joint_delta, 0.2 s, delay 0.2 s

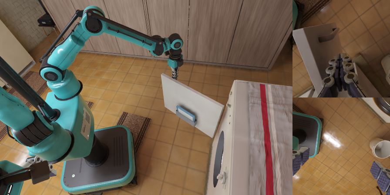R joints 56 -9 84 0 90 -56, 248 -479 1104, 0 0 -100, 0 -100 0, 116. L joints 2 57 127 2 92 -54, 684 199 712, -4 -4 -100, 79 62 -5, 0. Torso joints 29. Camera 520 -564 1500, -4 64 -77, 98 -13 -15

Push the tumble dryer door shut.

L476456552517514594501
